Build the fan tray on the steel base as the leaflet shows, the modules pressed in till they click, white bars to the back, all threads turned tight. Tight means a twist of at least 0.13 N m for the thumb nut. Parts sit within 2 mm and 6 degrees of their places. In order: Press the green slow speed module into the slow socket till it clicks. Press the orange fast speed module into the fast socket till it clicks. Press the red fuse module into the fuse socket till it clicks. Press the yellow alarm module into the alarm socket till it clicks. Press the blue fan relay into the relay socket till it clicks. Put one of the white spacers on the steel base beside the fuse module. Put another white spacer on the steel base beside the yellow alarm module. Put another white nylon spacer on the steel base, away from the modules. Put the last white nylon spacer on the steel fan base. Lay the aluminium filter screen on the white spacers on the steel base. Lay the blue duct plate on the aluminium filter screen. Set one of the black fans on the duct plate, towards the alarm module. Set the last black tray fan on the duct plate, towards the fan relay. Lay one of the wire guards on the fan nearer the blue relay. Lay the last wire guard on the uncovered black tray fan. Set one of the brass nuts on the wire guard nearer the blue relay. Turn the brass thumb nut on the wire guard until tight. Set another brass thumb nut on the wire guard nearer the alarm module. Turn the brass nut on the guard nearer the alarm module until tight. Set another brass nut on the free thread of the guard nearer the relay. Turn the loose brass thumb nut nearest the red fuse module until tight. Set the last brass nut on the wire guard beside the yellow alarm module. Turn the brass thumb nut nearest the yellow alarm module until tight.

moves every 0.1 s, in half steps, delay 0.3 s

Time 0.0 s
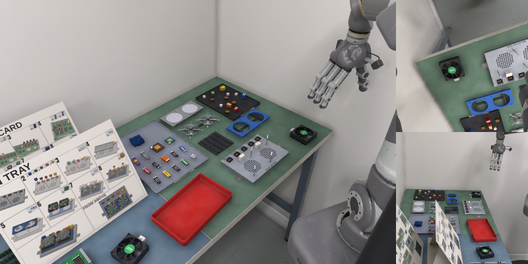C539 R613641473500600500407500464152t500408676i530590678m500590678r470590678e605557376

hold
Ri500503499r500503499
Ri500513494r500513494
Ri500520490r500520490
Ri500528483r500528483
Ri500522485r500522485
Ri500512491r500512491
Ri500506495r500506495
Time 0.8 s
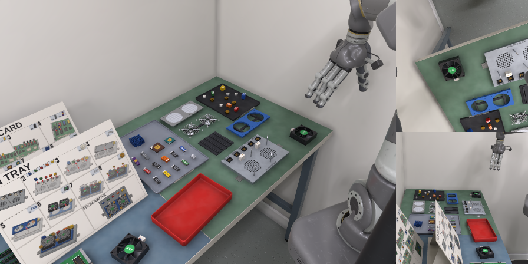C539 R613641473500600500407500464152t500408676i530606671m500590678r470606671e605557376

Ri500503497r500503497
Rt500501500m500499500
R485506498500498500500t500509500m500491500
R462514498500494500500t500512500m500488500
R435522496500490500500t500511499m500489499
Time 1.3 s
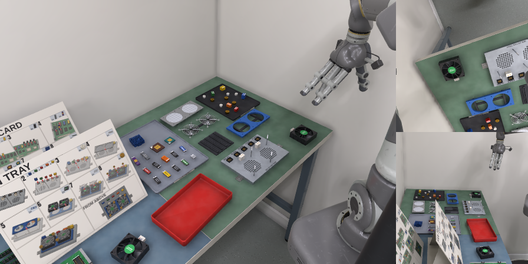C539 R613641473500600500407500464152t500407676i530623658m500590678r470623658e605557376

R412530495500486500500t500509499m500490499
R397536493500484500500t500508500m500496500
R390540493500482500500t500507500m500495500
R386538493500482500500t500508503i500502498m500480502r500502498
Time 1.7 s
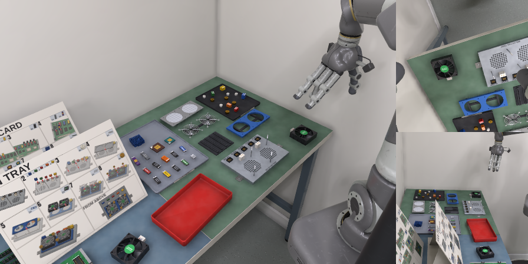C539 R605644472500600500408500460136t500418676i530621660m500578678r470621660e604557375

R386534493502482501500t500498500i500504497m500497500r500504497
R391526492501482503500t500500499
R400518492501484503500
R419510496502488501500m500504499
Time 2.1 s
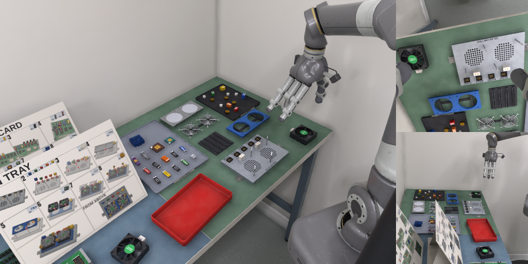C539 R584652471501600499414500450122t500426676i530621660m500572678r470621660e601557379

R439506497499490502500
R464502498
R487500499501498503500
hold
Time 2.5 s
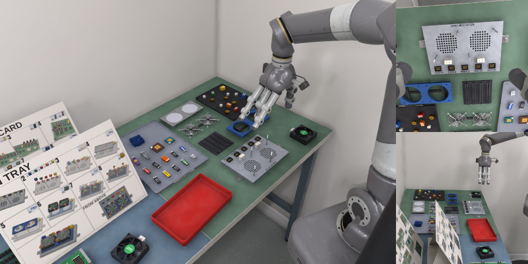C539 R559657470501600500421501439119t500427676i530624657m500570678r470624657e598558384

hold
R502500501500500500500
hold
B500500499
